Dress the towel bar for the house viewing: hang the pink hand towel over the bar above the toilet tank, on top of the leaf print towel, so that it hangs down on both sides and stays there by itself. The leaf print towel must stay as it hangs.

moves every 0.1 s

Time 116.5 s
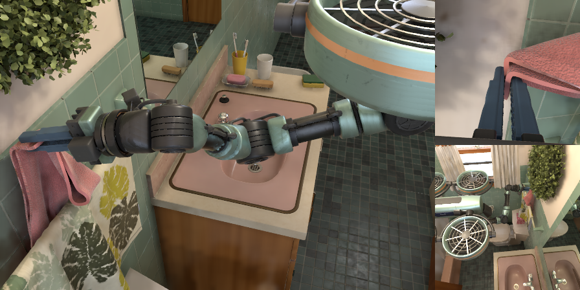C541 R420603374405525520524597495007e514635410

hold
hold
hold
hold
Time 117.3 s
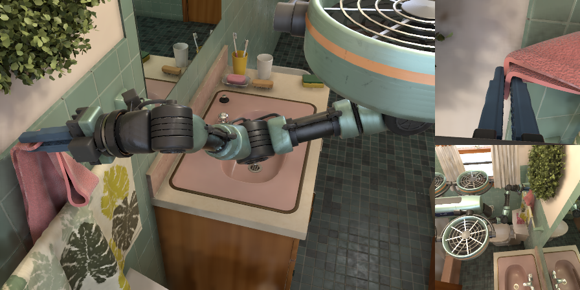C541 R420603374405525520524597495007e514635410

hold
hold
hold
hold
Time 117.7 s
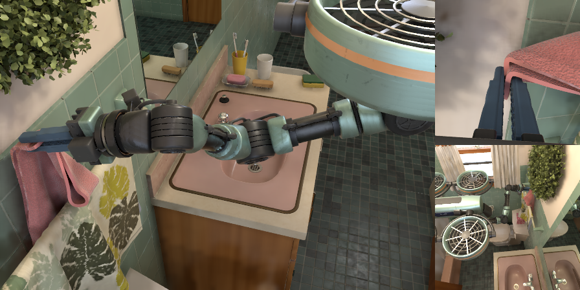C541 R420603374405525520524597495007e514635410

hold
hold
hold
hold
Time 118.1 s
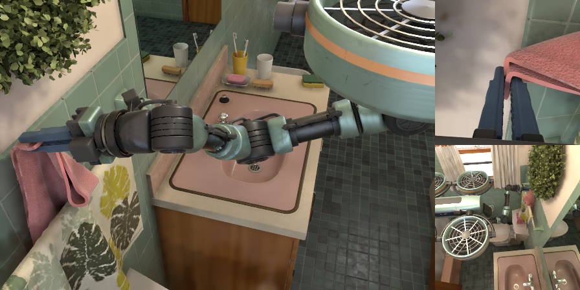C541 R420603374405525520524597495007e514635410

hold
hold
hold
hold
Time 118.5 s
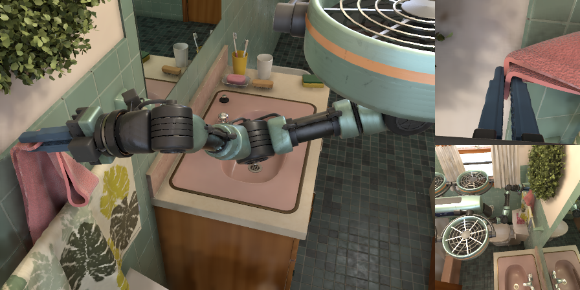C541 R420603374405525520524597495007e514635410

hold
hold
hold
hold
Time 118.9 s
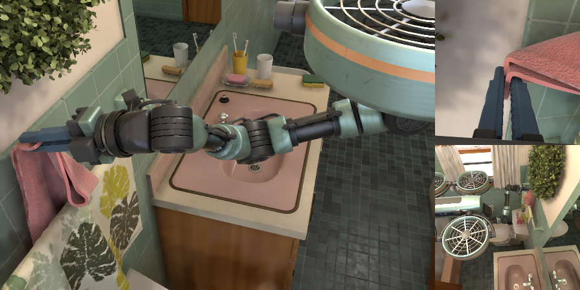C541 R420603374405525520524597495007e514635410

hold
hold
R503488496500500503500
R507478491500501504500
R517475487500501504500
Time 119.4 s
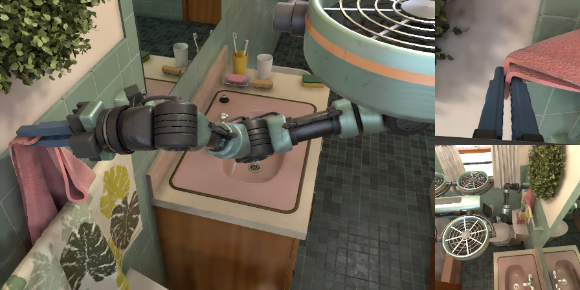C541 R422597372404521520521598495007e513633409

R527477485500501505500
R536486484501502504500
R540497486
R540508486500502501500
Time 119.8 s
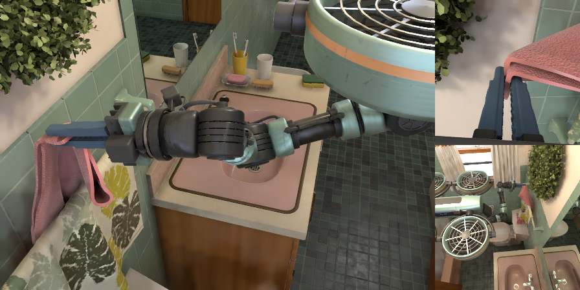C541 R438593365404517522517599496007e513632405

R538516488500502501500
R536522489500502501500
R535525489500502501500
R533528490500502501500e513525490
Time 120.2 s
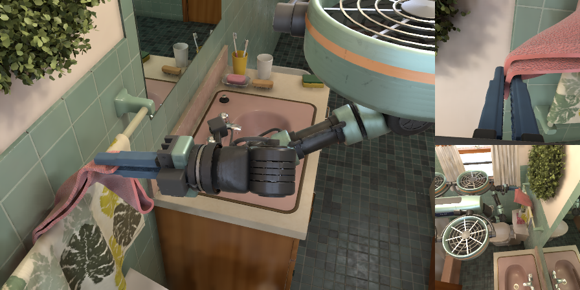C541 R454603360404516524515599496007e516640402

R530531491500502501500e521536484
R527534492500503502500e529543483
R524535494501503504500e535544486
R520537495501502504500e540544491
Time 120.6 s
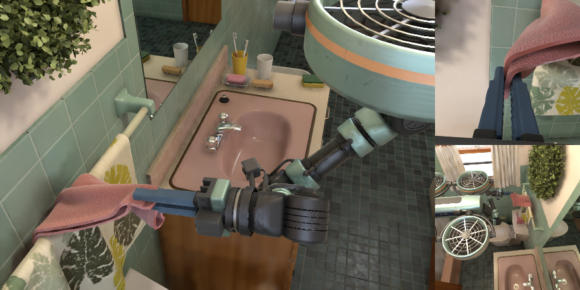C541 R466618356405512527512599496007e528658396

R517539496501502504500e543541496
R513540497502502505500e539534504
R510541498502501506500
R505542499501500505500
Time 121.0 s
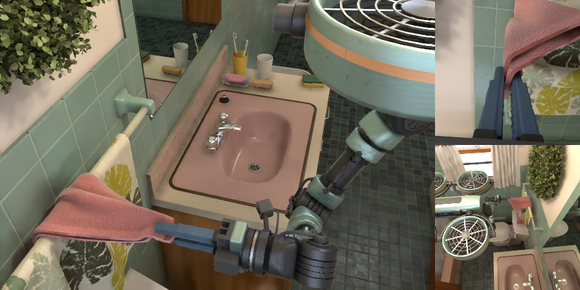C541 R471637355404505529505600498007e546674397

R502543500501500505500
R498542501502500505500
R494542502502500506500
R489541503501500506500
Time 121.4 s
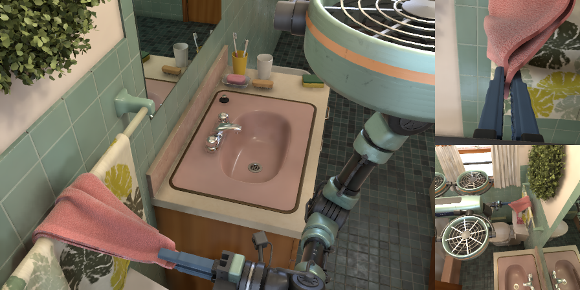C541 R469656356404496529496600501007e559681402

R486540504501500505500
R482539505502500505500
R479537506502500505500
R475533508501500505500
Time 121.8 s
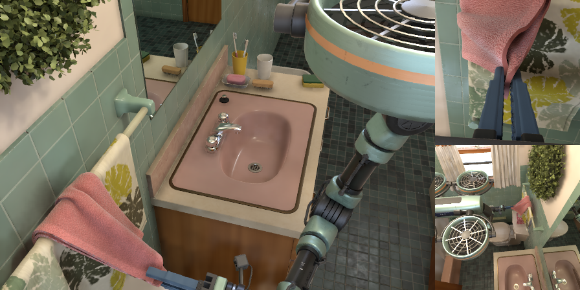C541 R461672358405488529489599504007e561682404

R472530509501500505500
R469528509501500504500
R468524510501500503500
R472518509500500502500
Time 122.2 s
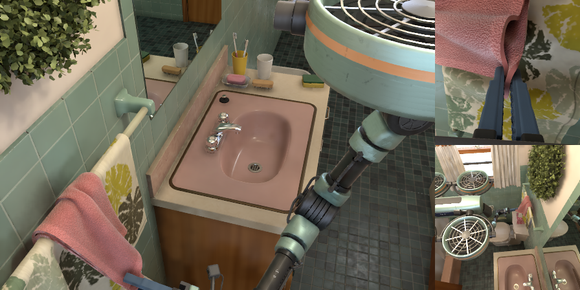C541 R447684363406481529482598505007e552678403

R479512507500500502500
R489506503
hold
R500500500
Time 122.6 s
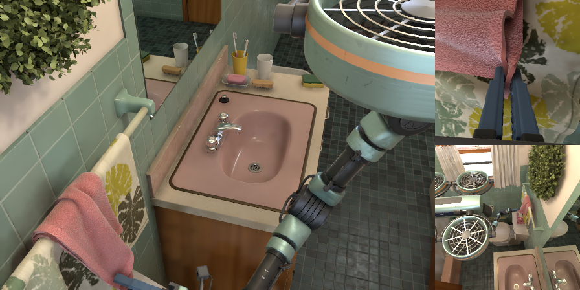C541 R443686364406481529481598505007e548675401

hold
hold
hold
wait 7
R500500500500500500540
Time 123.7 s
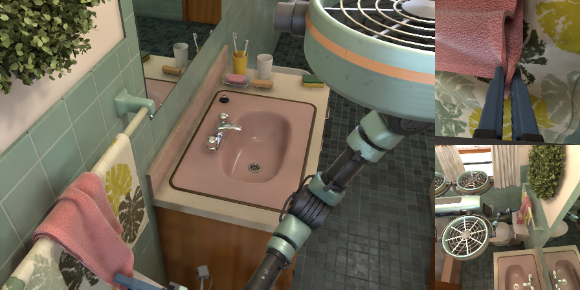C541 R443686364406481529481598505007e548675401

R500500500500500500540
R500500500500500500540
R500500500500500500529
hold
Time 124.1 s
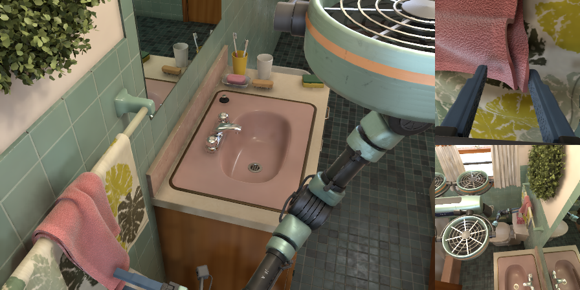C541 R443686364406481529482598505057e548675401

hold
hold
hold
R504500499
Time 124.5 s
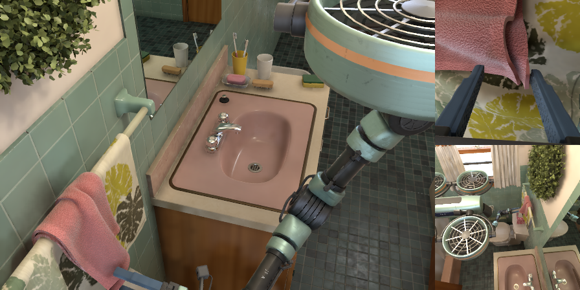C541 R443686364406481529482598505057e548675401

R511500497500500498500
R519500496499500495500
R525499495498499494500
R527496496498500493500
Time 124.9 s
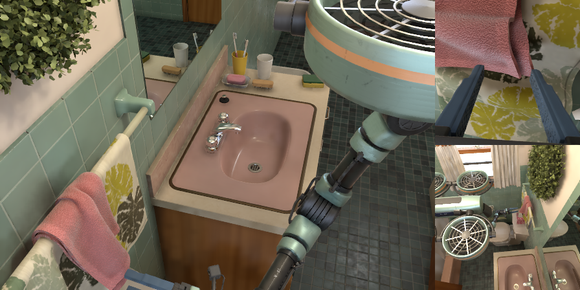C541 R450686362405487528488599503057e555679404

R526490500498500492500
R523485503498500492500
R520481505498500492500
R516482506498500493500
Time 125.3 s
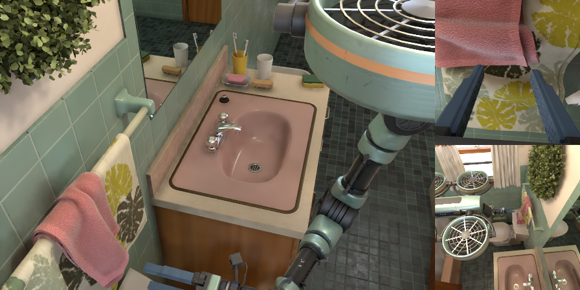C541 R461680363404501528501600500057e567684405

R512486505498500494500
R507491503
R502496502500501499500
hold
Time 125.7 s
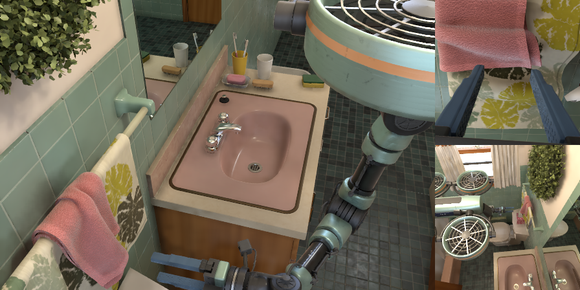C541 R465676364404507529507600498057e571684405

hold
R500500499
hold
hold
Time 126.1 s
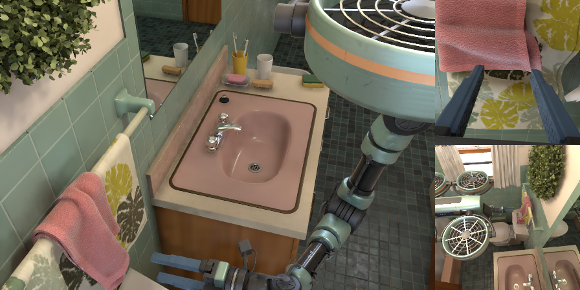C541 R465676364405507529507600498057e570684405

hold
hold
hold
hold
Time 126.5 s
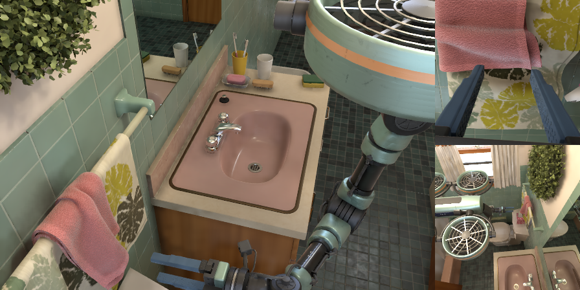C541 R465676364405507529507600498057e570684405

hold
hold
hold
hold
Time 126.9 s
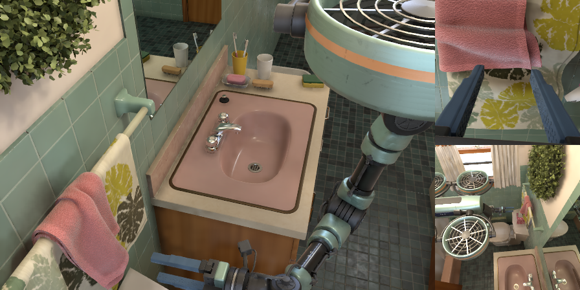C541 R465676364405507529507600498057e570684405

hold
hold
hold
R501493507499500497500
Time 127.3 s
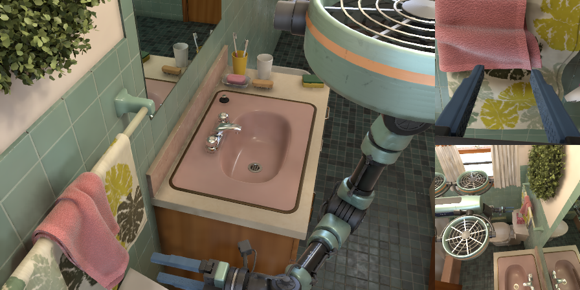C541 R465676364404507529507600498057e570684405

R501484515498500493500
R501476523496500489500
R501470529496500486500
R501466533496501485500
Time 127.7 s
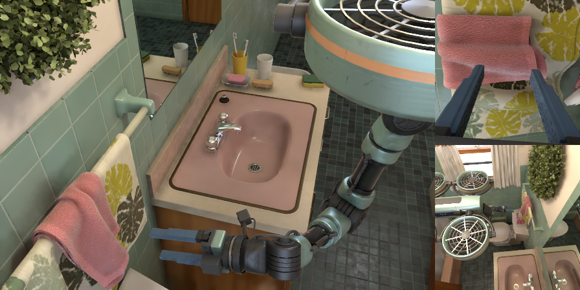C541 R465665374407523528522597493057e570684406

R500466534495501485500
R496469534495500484500e451483514
R492472535495500483500
R488475537495500483500
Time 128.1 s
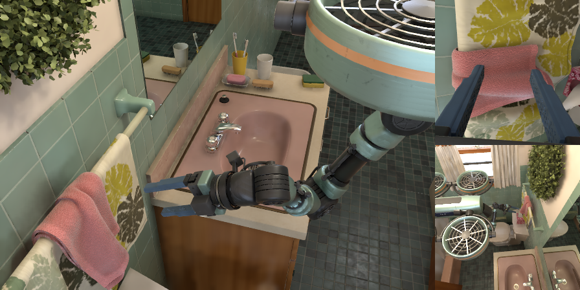C541 R464651390416547526545588486057e550677412

R485479535496500483500
R486485528497500487500
R489490519497500492500e482485498
R490492515498500494500e491493479
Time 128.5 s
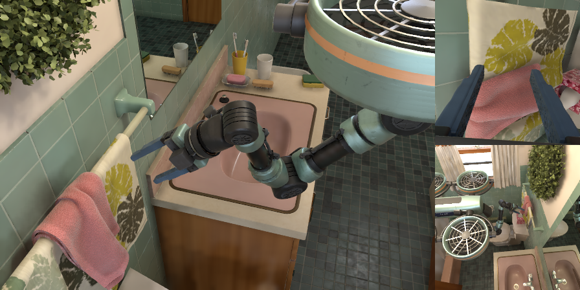C541 R458644402427564522561577481057e535666415

R490493514498500494500e493494465
R490494516498500494500e493491460
R488493521498501492500e488482459
R486491524498501491500e483472463
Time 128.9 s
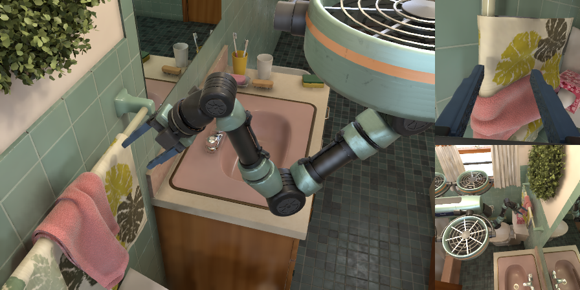C541 R453640410434573520569569479057e530661399

R486491524498501490500e481467472
R488492522498501491500e482468484
R491493517498500494500e486475493
R495496510499500497500e493488498
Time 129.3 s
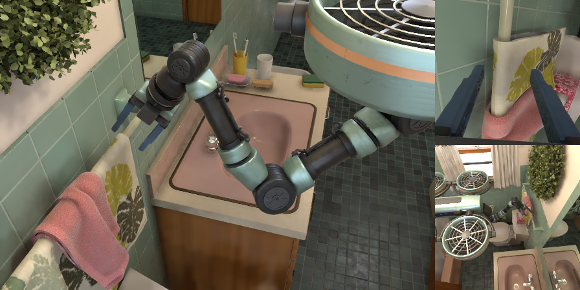C541 R448637418444582516578558476057e522647391

hold
hold
R499500500501501501487
R496505502e502501495
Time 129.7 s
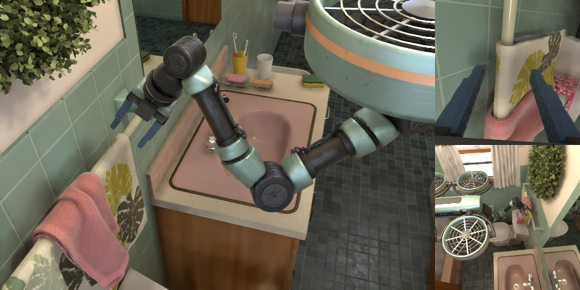C541 R447637419445582517578558476055e522647391

R493511503500500500500e503500492
R490514503e503502496
R489515504
R490515504
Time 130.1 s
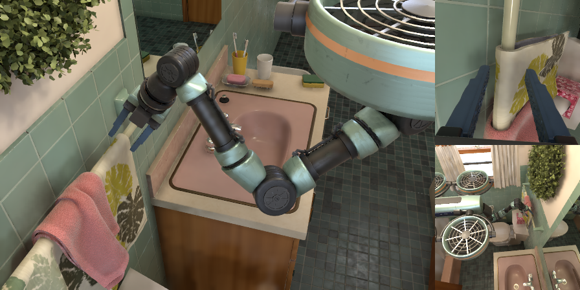C541 R443643421445582517578558476044e523648389

R490515504
R490513504
R492511503
R496507502
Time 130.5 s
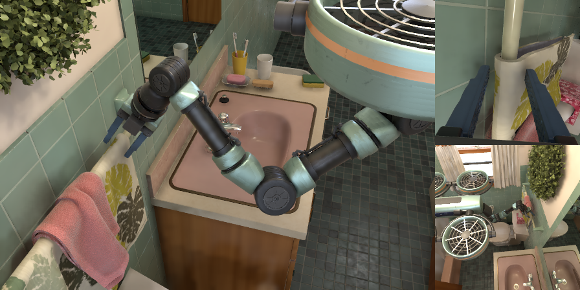C541 R439648423445582517578557476044e524649390

hold
hold
hold
R500500499501500500497
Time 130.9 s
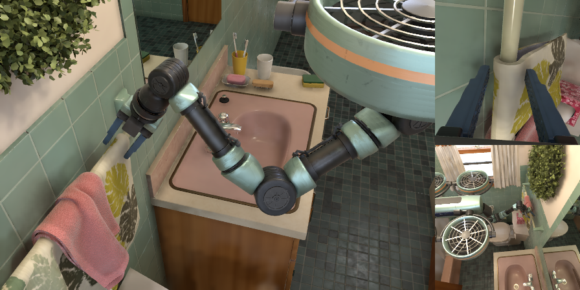C541 R439649423445582517578558476044e524650391

R500500499501500500496
hold
R500500500500500500497
hold
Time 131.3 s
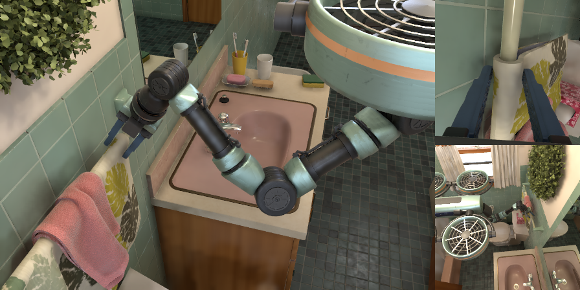C541 R439649423445582518578558476037e524650391

R500500500500500500497
hold
R500499500500500500497
hold
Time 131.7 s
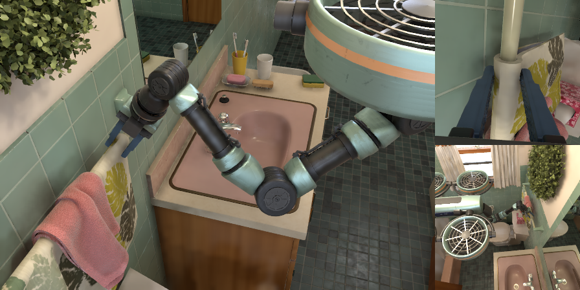C541 R439649423445582518578558476031e524650391

R500500500500500500497
hold
R500500500500500500497
hold
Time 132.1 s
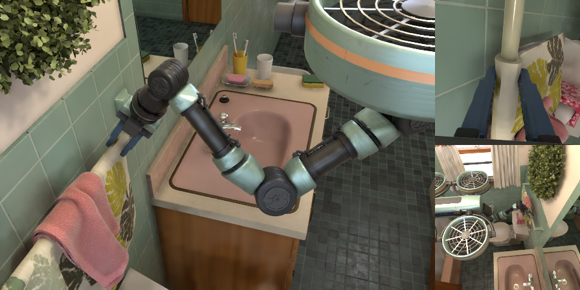C541 R439649423445581518578558476026e524650391

R500501500500500500497
hold
hold
hold
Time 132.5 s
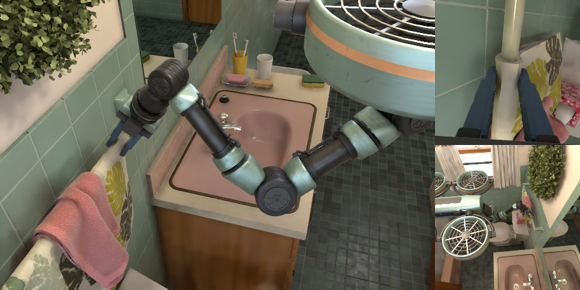C541 R439649423445581518578558477024e524650391

hold
hold
hold
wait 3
R502501506
